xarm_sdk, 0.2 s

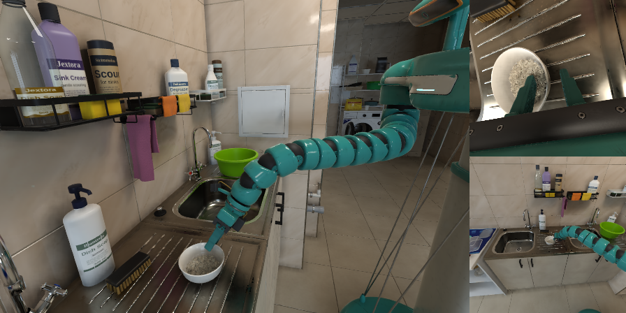R 718 357 53, 50 24 -83, -1 -96 -29, 38. Camera 502 852 482, 26 -92 -31, -96 -26 -4
arm.set_servo_cartesian([717.8, 356.9, 52.8, -161.0, -28.4, -9.9])
arm.set_gripper_position(295)

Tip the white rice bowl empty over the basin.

arm.set_servo_cartesian([722.7, 359.3, 44.8, -160.7, -28.3, -9.9])
